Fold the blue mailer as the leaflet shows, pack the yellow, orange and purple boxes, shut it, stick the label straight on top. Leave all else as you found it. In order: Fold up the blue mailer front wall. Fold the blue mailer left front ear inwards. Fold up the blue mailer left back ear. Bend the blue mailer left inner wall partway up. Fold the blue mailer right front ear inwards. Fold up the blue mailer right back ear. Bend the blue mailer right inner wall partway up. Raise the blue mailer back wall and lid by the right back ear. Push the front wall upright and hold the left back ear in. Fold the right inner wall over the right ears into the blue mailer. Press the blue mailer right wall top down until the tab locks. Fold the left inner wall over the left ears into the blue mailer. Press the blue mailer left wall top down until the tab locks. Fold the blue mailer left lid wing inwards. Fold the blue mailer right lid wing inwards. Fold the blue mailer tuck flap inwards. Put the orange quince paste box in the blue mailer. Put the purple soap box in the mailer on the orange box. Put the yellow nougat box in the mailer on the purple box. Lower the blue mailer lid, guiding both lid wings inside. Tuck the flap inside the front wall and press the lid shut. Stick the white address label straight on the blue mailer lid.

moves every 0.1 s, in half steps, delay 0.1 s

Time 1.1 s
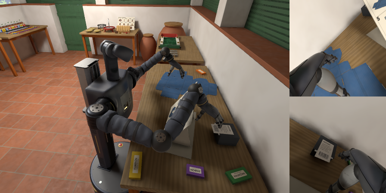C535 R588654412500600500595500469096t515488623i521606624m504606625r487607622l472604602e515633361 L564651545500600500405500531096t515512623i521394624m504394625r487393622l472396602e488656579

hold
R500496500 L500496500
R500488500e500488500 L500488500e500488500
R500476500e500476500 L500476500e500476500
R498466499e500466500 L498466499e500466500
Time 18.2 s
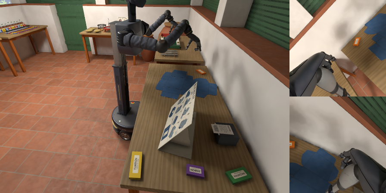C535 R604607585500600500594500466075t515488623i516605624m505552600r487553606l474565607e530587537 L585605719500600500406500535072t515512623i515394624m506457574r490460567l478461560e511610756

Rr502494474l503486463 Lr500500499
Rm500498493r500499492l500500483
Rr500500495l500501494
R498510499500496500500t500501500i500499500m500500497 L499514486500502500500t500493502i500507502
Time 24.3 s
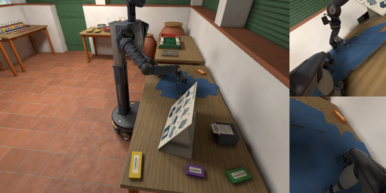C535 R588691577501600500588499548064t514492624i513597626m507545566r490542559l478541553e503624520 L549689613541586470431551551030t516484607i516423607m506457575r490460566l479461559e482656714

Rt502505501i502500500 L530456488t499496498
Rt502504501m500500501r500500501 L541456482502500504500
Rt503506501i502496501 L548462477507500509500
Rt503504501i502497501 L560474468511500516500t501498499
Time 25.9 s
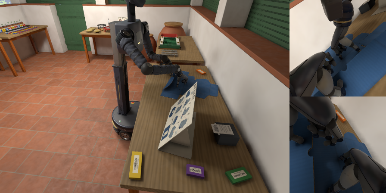C535 R588690577501600500588500548061t511494624i514596626m507544568r490541560l479540555e503624520 L577682600525595482424531557028t517482606i516423607m506457575r490460566l479461559e517660696

Rt503507502m500501498l500501498 L436486525t499501500e464500534
Rt503510502i501494501r500501499 L431500527501500503500
Rt503512502i501492501m500501498r500501498l500501499 L432510525503500506500
Rl500500499 L456510516504500505500t501500500
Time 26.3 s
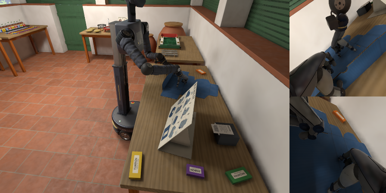C535 R588690577501600500588499548061t511494624i514595626m507545565r490542558l479541552e503624520 L564679606524595482423530557028t515483606i516423607m506457575r490460566l479461559e509660703

Rl500500499 L485506505
R494524499t504510502i501496501m500500499
Rt504508502i501498501
Rt504507502i501499500
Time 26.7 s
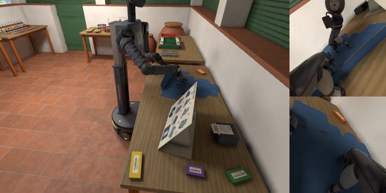C535 R588690577501600500588499548061t511494624i514594627m507545563r490543556l478541551e503624520 L558681608523596483423528557028t516483606i516423607m506457575r490460566l479461559e505660705

Rt504506502i501499500m500500501
Rt504505501i501499500m500499502r499500501l501500501 L496494514
Rt504503501i501500500m500499503r500499502l501499502 L483480548497502501500
Rt504502501i501502500m500499503r500499503l501499503 L476482576496504502500
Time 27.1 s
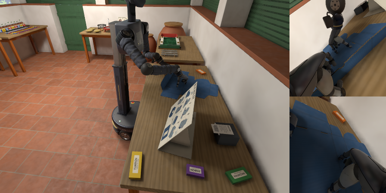C535 R588690577501600500588498548061t511494625i514596626m507545564r490543557l478541552e503624520 L557680609523596484423528557028t516483606i516423607m506457575r490460566l479461559e505660706

Rt503501501m500500503r500499503 L481500588500504504500
Ri501502499m500500503r500499503l500499503 L491520590505504507500
Rt504502501i501501500m500500503r500499503 L506534585508506510500e518434592
Rt504507502i501496501r500500501l500500501 L518542580510506511500
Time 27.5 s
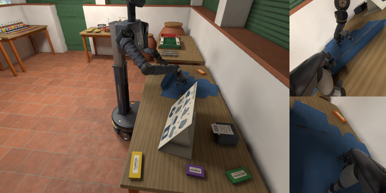C535 R588690577501600500588499548061t511494625i514597626m507544568r490541561l479540555e503624520 L552679628519597483424526559028t516483606i516423607m506456575r490460566l479461559e501649727

Rt504510502i501493501m500500498r500501498l500501498 L529550577512506512500
Rt504512502i501491501l501501498 L534550569512506512500
Ri501491502m500500497r500500497l501501498 L534544552510506511500
Rt504509502i501494502m500500497r500501497l500501498 L541530533508502507500
